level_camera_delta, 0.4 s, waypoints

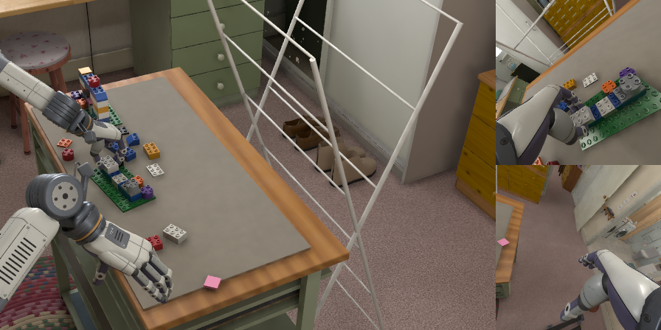R -164 920 858, 0 100 0, 100 0 -9, 96, tips 15 -12 123, 21 106 124, 4 106 125, -13 107 122, -28 104 102. L -319 1160 1508, -2 100 2, -79 0 -61, 30, tips 15 -23 124, 24 -68 125, 6 -68 125, -10 -43 56, -22 -41 51. Base. Camera 1214, 2 61 79, 100 -4 0

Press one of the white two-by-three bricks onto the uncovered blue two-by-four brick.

R499499500 L499493500500500500511t500505500i500494500m500494500r500503505l501503504 B500500500
